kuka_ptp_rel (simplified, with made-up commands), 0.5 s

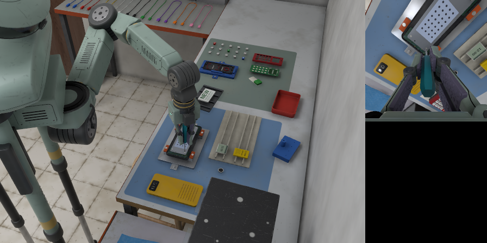R joints -73 113 75 134 64 84 -164, 549 -2 105, 0 0 -100, 98 19 0, 12. Torso joints 605. Base. Camera 402 -781 926, 13 72 -69, 98 -19 -1

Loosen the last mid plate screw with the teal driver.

PTP_REL {A1 2.76, A2 -8.21, A3 -2.84, A4 0.00, A5 3.93, A6 8.06, A7 50.15}
GRIP(0.3)
SET_torso({t1 1.1})
